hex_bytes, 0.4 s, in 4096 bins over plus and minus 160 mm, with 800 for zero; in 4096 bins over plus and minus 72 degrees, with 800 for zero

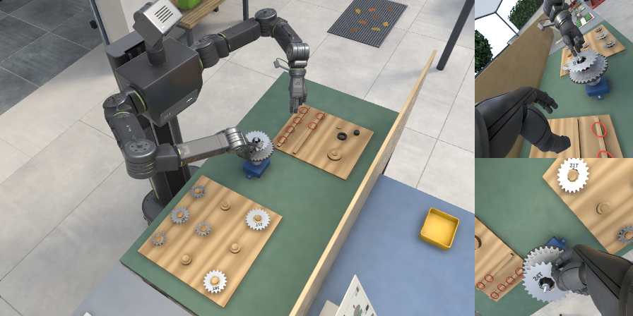R 19 1076 926, 46 33 82, -20 94 -27, 0, tips 17 55 93, 17 61 106, 3 63 105, -8 27 57, -17 28 51. L 170 1048 1095, 0 100 0, 2 0 100, 49, tips 13 -8 104, 20 -70 106, 5 -70 105, -9 -33 56, -18 -33 50. Base. Camera 1259, -3 78 63, 100 4 0

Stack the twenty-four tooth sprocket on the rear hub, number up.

8018167FF800800800FFF80080080080080080080080080080080080080080080080080080080080080062D800800800800800800800800800800800800800800800800800800
